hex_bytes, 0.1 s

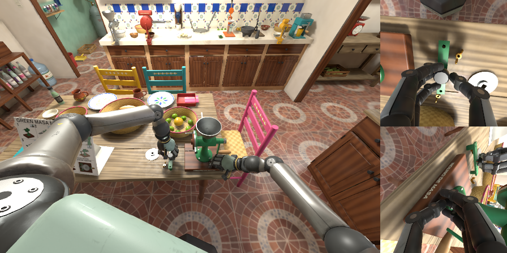R 127 737 399, -66 66 37, -58 -75 32, 0, tips 0 -3 141, 23 2 146, 0 9 148, -23 2 146. L -118 725 446, 6 100 0, -100 6 -2, 30, tips 0 20 145, 23 -9 143, 0 -27 148, -23 -11 144. Base. Camera 783, 0 73 68, 100 0 0

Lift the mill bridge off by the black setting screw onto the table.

800800800800800800FFF800800800800800800800800800800800800800800800800800800C418008008008007F3800800800800800800800800800800
